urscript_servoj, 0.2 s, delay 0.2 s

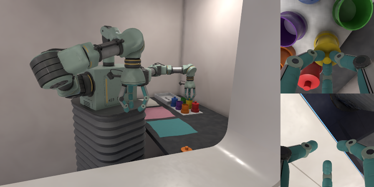R joints 111 34 -77 115 -111 131 129, 382 -131 1169, 0 0 -100, 0 100 0, 39, tips 0 -28 146, 24 14 146, -24 14 146. L joints 90 124 -89 80 -125 108 47, 48 760 973, 2 3 -100, -59 81 1, 10, tips 0 13 146, 11 -7 147, -12 -6 146. Torso joints 382. Base. Camera 919 -583 1396, -72 65 -24, 67 74 1
servoj([1.9329, 0.5959, -1.3422, 2.0091, -1.9332, 2.2858, 2.2485]) # right
rq_move(184) # right
set_thumb([0.000, -0.028, 0.146]) # right
set_index([0.024, 0.014, 0.146]) # right
set_middle([-0.024, 0.014, 0.146]) # right
servoj([1.5789, 2.1603, -1.5558, 1.3897, -2.1862, 1.8867, 0.8251]) # left
rq_move(236) # left
set_thumb([0.000, 0.013, 0.146]) # left
set_index([0.011, -0.007, 0.147]) # left
set_middle([-0.012, -0.006, 0.146]) # left
set_torso([0.382])
set_base([0.000, 0.000, 0.0000])

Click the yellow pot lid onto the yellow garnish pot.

servoj([1.9331, 0.5949, -1.3421, 2.0089, -1.9333, 2.2858, 2.2494]) # right
servoj([1.5805, 2.1578, -1.5593, 1.3846, -2.1850, 1.8840, 0.8235]) # left
set_thumb([0.000, 0.014, 0.146]) # left
set_index([0.013, -0.008, 0.147]) # left
set_middle([-0.013, -0.007, 0.146]) # left
set_base([0.000, 0.000, 0.0001])
